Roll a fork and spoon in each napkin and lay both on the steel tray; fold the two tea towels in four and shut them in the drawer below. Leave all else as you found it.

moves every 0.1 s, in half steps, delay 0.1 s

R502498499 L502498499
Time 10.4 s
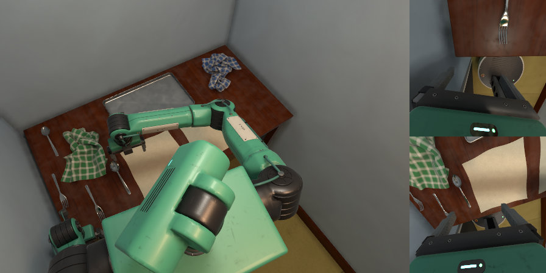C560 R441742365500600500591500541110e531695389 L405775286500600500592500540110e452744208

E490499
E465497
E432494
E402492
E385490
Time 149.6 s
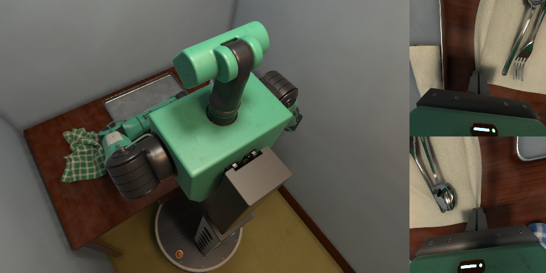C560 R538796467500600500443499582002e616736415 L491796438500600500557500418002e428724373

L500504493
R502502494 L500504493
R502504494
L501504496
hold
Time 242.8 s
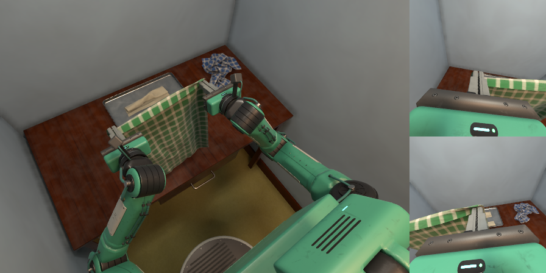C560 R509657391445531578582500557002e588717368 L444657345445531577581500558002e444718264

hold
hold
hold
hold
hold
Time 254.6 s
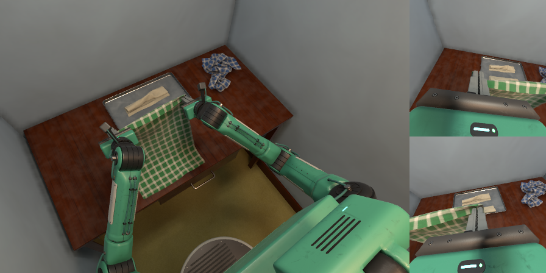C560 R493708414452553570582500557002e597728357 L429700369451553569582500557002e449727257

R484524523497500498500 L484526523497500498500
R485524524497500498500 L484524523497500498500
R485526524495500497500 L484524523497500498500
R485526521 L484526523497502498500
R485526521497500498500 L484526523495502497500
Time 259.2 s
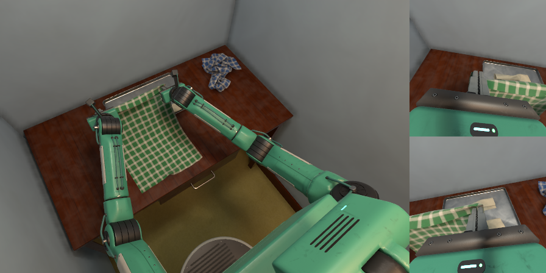C560 R469735449453557567582500557002e573716362 L402728407453557567582500557002e453712281

hold
hold
hold
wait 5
L499498502
L494498508
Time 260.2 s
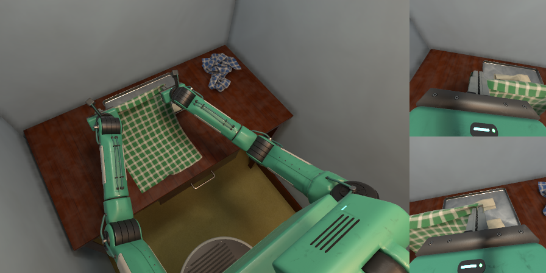C560 R469735449453557567582500557002e573716362 L402728407453557567582500557002e453712281

L493498510502500501500
L493498510
L493498510502500501500
L493498510
hold
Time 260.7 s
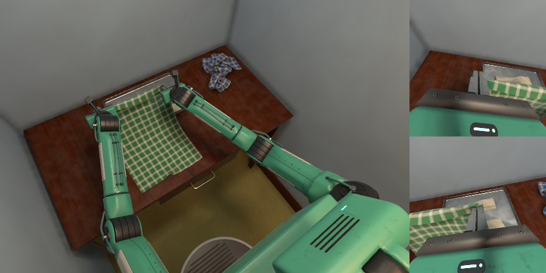C560 R469735449453557567582500557002e573716362 L400728410453556568582500557002e453709284

R502498497
hold
hold
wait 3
R502502497497500500500 L506500492
R503508492496500499500 L510506485498500499500
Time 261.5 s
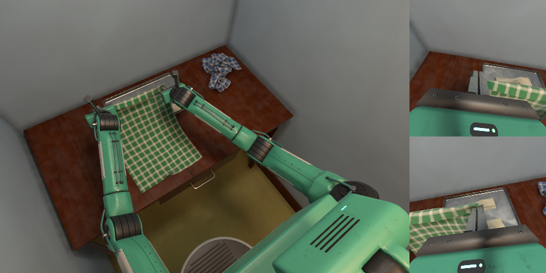C560 R469735449453557567582500557002e574716362 L400728411453556568582500557002e453709284

R505514489495500497500 L515512479495500497500
R508520486495500497500 L518514474493500495500
R510522485495500497500 L521518471493500495500
R512522484493500495500 L521520471493500495500
R513520482493500495500 L521518471493500495500
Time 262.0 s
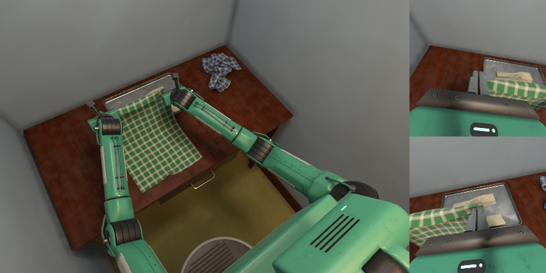C560 R471741446455562564582501557002e574718361 L404733405455561565582500557002e454714279

R514522480493500495500 L519520469493500495500
R515522479493500495500 L519520469493500495500
R513520478493500495500 L520520472492500494500e496508488
R516522477492500494500 L521522471492500494500
R517520476492500494500 L521522471492500494500
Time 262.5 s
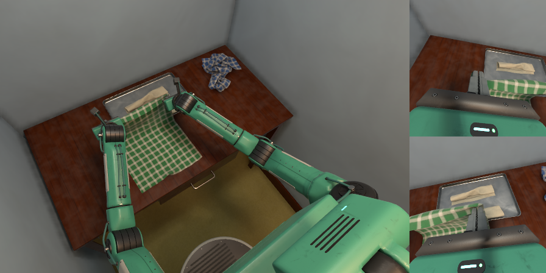C560 R474747442458568560582500557002e577721359 L409738398458567561582500557002e453719274

R520520472492502494500 L519522469490500493500
R521520471492502494500e510506497 L518518471490500493500
R516516477493500495500 L516516477493500495500
R513512482495500497500 L512512484494500498500
R508506489497500498500
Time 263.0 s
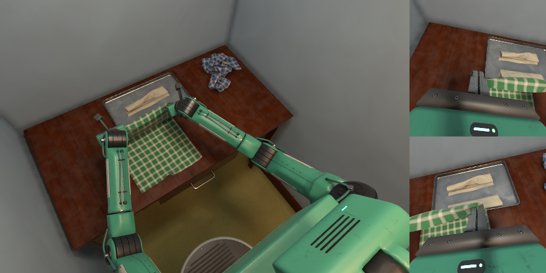C560 R478752435462574556582500557002e580723358 L413744392461573556582500557002e454722271

R503498495
hold
hold
R501498498
hold
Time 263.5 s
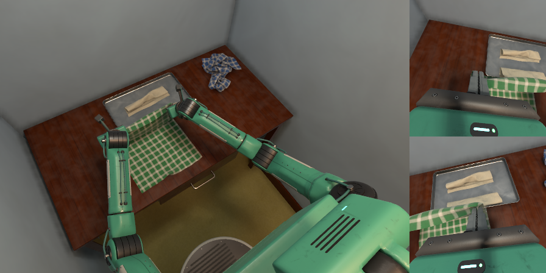C560 R479753435462575555583500556002e580723358 L413745391461574555582500557002e454722271

hold
hold
L502496497
hold
hold
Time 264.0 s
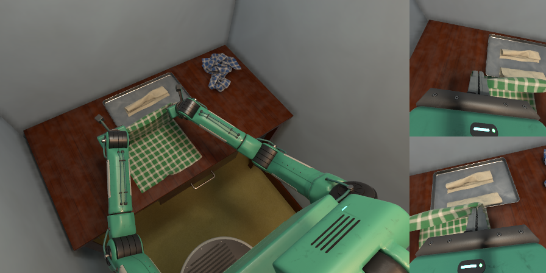C560 R479753435462575555583500556002e580723358 L413744391461574555582500557002e454722271

hold
R505496493 L505498489
R509496487498500499500 L511498481500500497500
R515494482497500498500 L520498472498500496500
R519494477497500498500 L524498466495500497500
R521496473497500498500 L527500462495500497500
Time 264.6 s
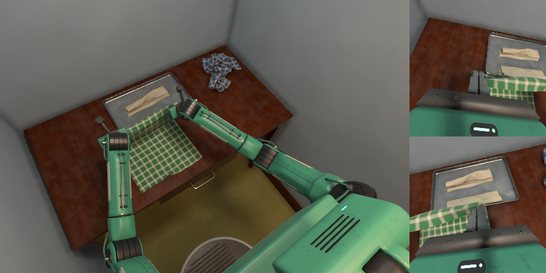C560 R480752433463575554583500556002e582724357 L415744388463575555582500557002e454724268

R520498472497498498500 L527502462495500497500
R518496474497498498500 L527502462
R520498475495500497500 L525502464497502498500
R521500473495500497500 L525502464495500497500
R520502472495500497500 L524504466495500497500
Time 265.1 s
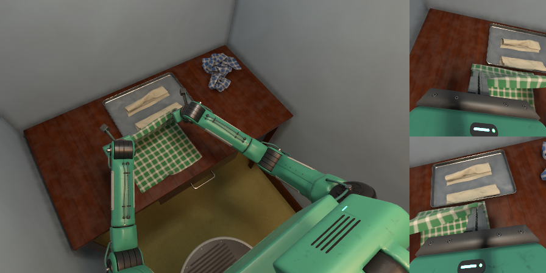C560 R485752426464578551582500557002e587727356 L422745379465578552582500557002e455729261

R520506472 L526508467495500497500
R521510473497500498500 L524512466495500497500
R522514472495500497500 L526518467495500497500
R522516472495500497500 L525520468495500497500
R522522472495500497500 L525526468495500497500
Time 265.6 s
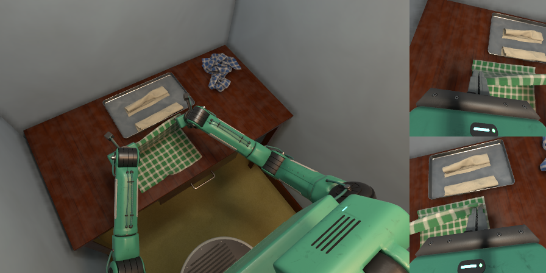C560 R490754420466581548582500557002e591731354 L428748371467581548582500557002e456733256

R522522472495500497500 L522524469495500497500
R521524473495500497500 L522528469495500497500e502510477
R520524475495500497500 L522526472495500497500
R519524477495500497500e513506495 L522528472495500497500
R519524477495502497500e513506495 L520526475495500497500
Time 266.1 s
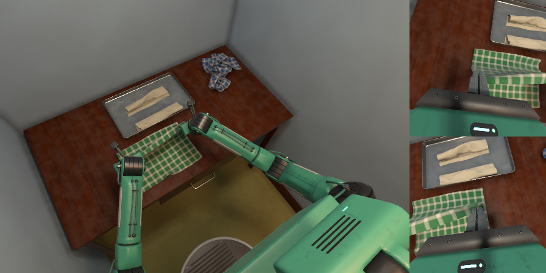C560 R496761412469584544582500557002e597735350 L435756362470584544582500557002e458737248

R518524478495502497500 L520530475495500497500
R516524477495500497500 L519530477495500497500
R515524479495500497500 L517532476495500497500
R515524482495500497500 L516534477495500497500
R515526482495500497500 L518534478495500497500
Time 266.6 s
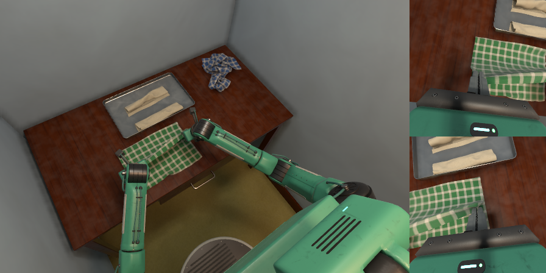C560 R500767407472587541582500557002e600736348 L439764357472587541582499557002e460739244

R515528482495500497500 L517534480495500497500
R515526482495500497500 L517534480495500497500
R514528483495500497500 L515536482495500497500
R514528483495500497500 L515536482495500497500
R514530483497500498500 L514536483497500498500
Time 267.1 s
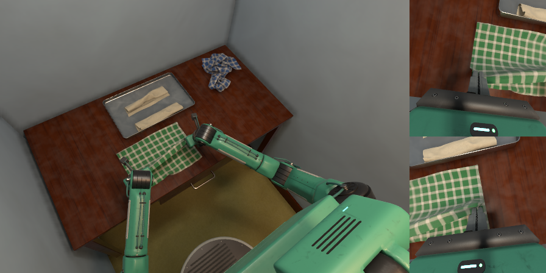C560 R504775403474589537582500557002e603738345 L443773352475590537582499557002e463742240

R514530483497500498500 L514536483497502498500
R513530485497500498500 L514534483497502498500
R511524488497500498500 L511528488497500498500
R509516491 L507520493
R505506496 L503510495
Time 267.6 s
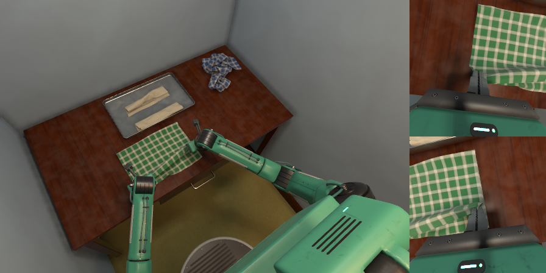C560 R507783399476591534582500557002e605740342 L447783348477591534582499557002e466744237

R502502497
hold
R501498498
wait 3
R502496501
hold
hold
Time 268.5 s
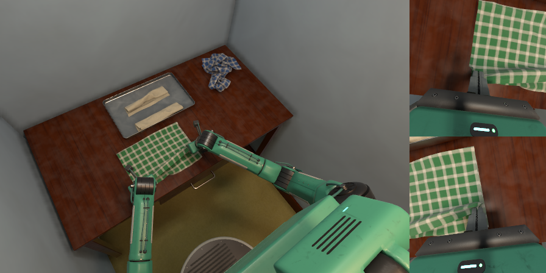C560 R507784399476591533582500557002e605740342 L447784348477591534582499557002e466744237

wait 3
R502498497500496497500 L501498498498500499500
R502500494497492493500 L502500497
R503500492496486492500 L501502498496500499500
R504500491495482489500 L502502497494500498500
R507502490494480488500 L503502500493500495500
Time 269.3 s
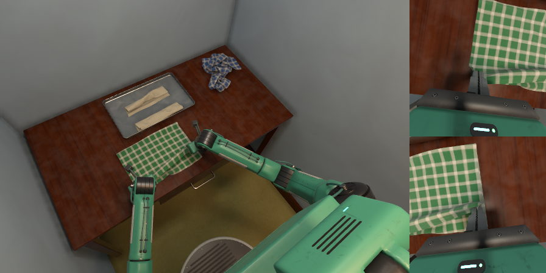C560 R508784398478593530578498563002e605739344 L447785348478592532582500557002e466744238

R505504489494480488500 L503504500493500495500
R505504489494480488500 L501504498495500497500
R504502491494480488500 L502504497495500497500
R506504492494478488500 L502506497495500497500
R504504491494478488500 L501506498494500498500
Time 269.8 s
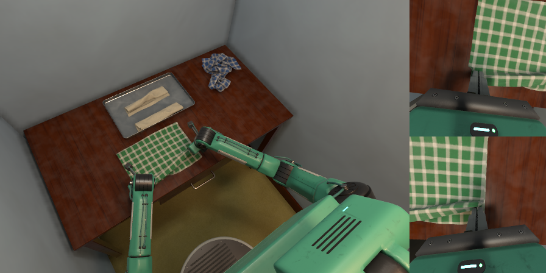C560 R509786396484596522566494575002e604737347 L447786348481594527582500557002e466743240

R505504493492480487500 L501506498494500498500
R503506495494480488500 L501506498493500495500
R502506494493480490500 L501506498493500495500
R503506492493478490500 L501506498495500497500
R503506495493478493500 L501506498495500497500
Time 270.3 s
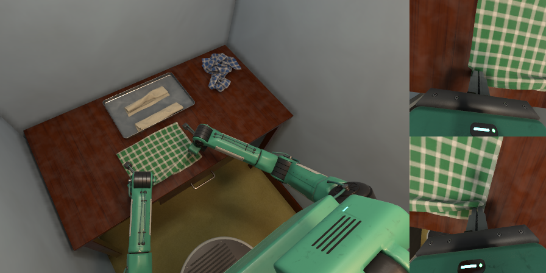C560 R510788395491599513550493587002e601734351 L447788348485596522582500557002e466742243

R503508495493478493500 L501508498495500497500
R503510495493478493500 L501508498495500497500
R502512494491478491500 L501510498495500497500
R502512497493478493500 L500510497495500497500
R502512497492480494500 L500510500495500497500
